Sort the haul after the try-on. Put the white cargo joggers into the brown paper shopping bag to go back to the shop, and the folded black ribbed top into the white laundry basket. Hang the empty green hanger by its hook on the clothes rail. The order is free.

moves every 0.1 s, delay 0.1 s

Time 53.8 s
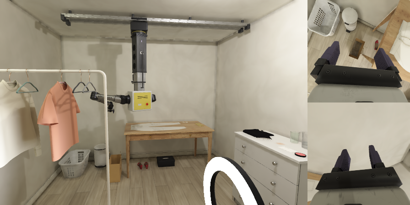C506 R434491942508479597524406477051e446578918 L326609868477577560593500536094e301537777

B499497455
B499498460
B499498466
B499498471
B500498476
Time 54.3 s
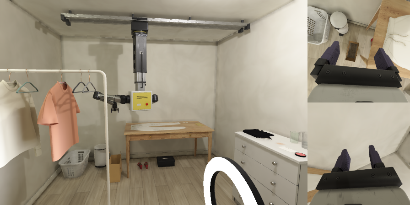C506 R459491943524479595520406474051e467578917 L340609887487577563598500520094e300537802

B500499481
B500500487
B500500493
hold
hold
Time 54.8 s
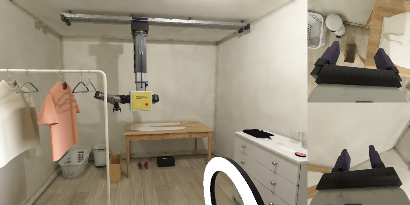C506 R469491942530479593518406472051e474578916 L346609895491577564599500514094e301537811

hold
hold
hold
L504503503500500500481
L509507507e502507514
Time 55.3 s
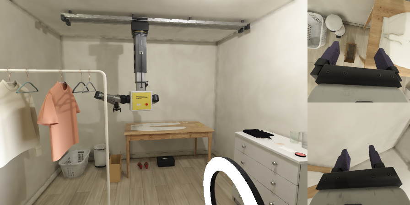C506 R469491942530479593518406472051e474578916 L346609894491577564599500514094e301537811

L517512512500501500500e503514522
L523516516e505521529
L529520520500501500500e509528536
L533524523e513526542
L535525524500502500500
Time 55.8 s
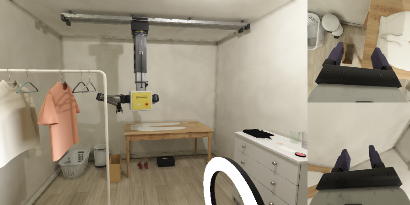C506 R469491942530479593518406472051e475578916 L356616902492577563599500513075e303545825

L535524525
L535525524501502500500
L535525523
L534525523500501500500
L534524524500501500500
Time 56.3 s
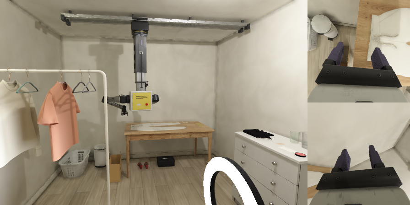C506 R469491942530479593518406472051e474578916 L375630915494577564600500510075e316557849

L534526524500502500500
L533527523
L531529523
L529530523
L528531523
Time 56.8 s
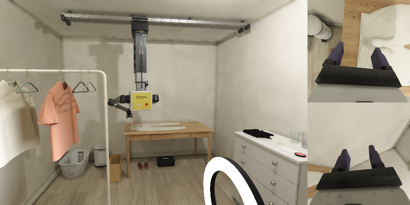C506 R469491942530479593518406472051e474578916 L392643928495577564600500508075e333569866

L527532522
L524529520
L520524516
L514517512
L508511507
